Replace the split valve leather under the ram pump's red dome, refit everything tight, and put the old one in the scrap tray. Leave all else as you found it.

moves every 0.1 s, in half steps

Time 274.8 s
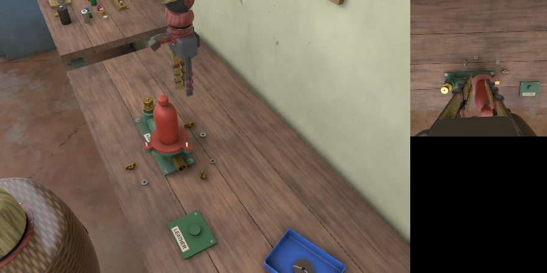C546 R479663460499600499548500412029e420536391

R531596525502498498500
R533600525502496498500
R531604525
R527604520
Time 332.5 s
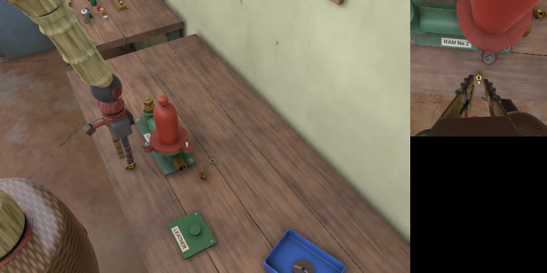C546 R429708432500600500557500418024e408543395

hold
R500498498
hold
hold
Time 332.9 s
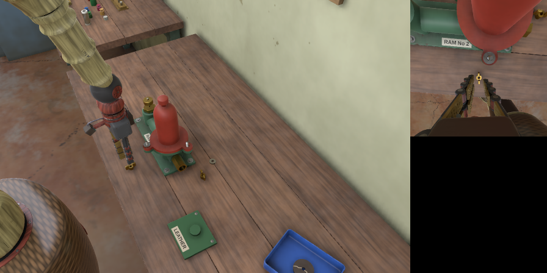C546 R429708432500600500557500418024e408543395

R501510496500502500500
R501526496500504500500
R501542496
R500544498
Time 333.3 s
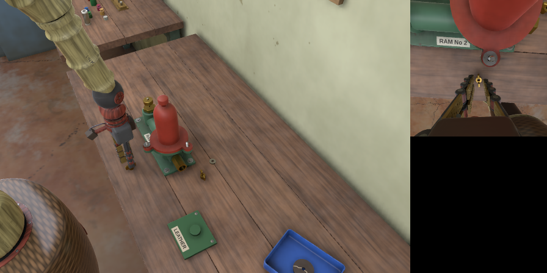C546 R429715432500600500556500417024e409547398

R500536498
R500524498
hold
hold
